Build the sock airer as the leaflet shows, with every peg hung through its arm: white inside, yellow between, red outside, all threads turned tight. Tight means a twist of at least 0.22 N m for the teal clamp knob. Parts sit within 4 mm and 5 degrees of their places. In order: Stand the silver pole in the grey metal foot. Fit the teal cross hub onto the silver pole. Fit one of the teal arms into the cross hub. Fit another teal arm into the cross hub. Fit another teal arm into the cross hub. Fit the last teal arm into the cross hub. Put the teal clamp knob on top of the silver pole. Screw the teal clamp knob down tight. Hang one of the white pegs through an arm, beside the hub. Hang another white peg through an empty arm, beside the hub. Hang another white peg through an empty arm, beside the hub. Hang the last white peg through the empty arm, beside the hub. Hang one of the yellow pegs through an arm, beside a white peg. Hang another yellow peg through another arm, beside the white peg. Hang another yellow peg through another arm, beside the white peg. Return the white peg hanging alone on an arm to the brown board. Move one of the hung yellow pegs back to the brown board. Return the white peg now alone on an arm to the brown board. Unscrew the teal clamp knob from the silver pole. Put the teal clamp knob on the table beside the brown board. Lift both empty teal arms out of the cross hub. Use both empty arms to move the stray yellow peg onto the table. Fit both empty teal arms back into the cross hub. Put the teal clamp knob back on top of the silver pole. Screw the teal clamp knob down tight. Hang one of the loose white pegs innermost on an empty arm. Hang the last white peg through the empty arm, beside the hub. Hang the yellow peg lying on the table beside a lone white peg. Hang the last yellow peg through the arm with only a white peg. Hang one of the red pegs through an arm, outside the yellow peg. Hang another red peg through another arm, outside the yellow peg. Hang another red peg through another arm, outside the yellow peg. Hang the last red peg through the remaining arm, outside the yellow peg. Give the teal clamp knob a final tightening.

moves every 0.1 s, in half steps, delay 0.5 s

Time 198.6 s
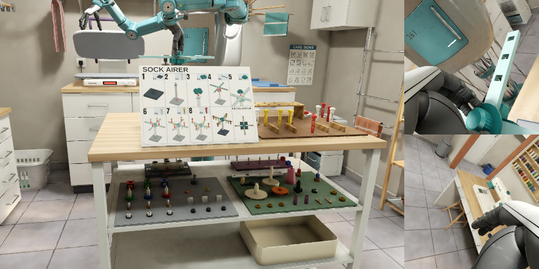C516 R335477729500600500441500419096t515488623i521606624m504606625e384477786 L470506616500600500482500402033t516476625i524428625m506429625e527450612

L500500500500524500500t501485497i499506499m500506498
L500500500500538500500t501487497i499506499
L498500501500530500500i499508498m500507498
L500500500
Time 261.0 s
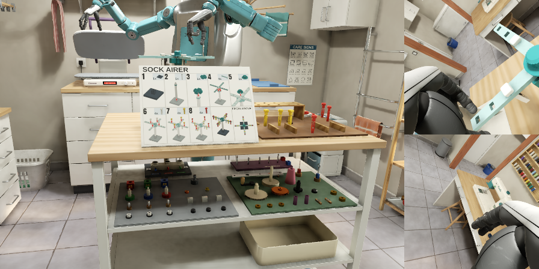C516 R335477729500600500441500419096t515488623i521606624m504606625e385477786 L496495594508598481585503553018t516477624i515430626m506457574e576479619

L602526504503478501500
L610530506504476502500
L617534506504474502500
L621534508504474502500
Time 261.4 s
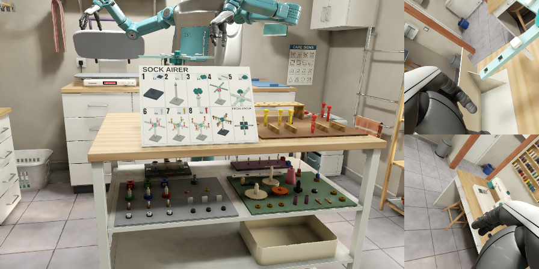C516 R335477729500600500441500419096t515488623i521606624m504606625e385477786 L519497592511598484574503567018t516477624i515430625m506457574e600462631

L619534509503474501500
L618536508501474502500
L620536506501474502500
L621536508503474501500
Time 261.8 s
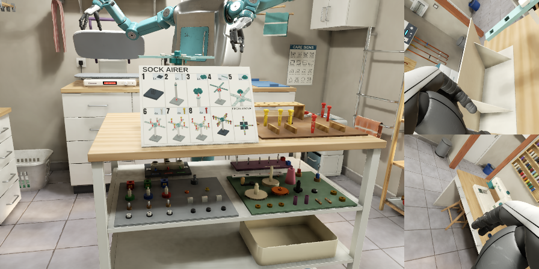C516 R335477729500600500441500419096t515488623i521606624m504606625e385477786 L541503593512599488562502578018t516477624i515430625m506457574e610431648

L621536508503474501500
L618536508504474502500
L619536509504474502500
L617540513501472502500
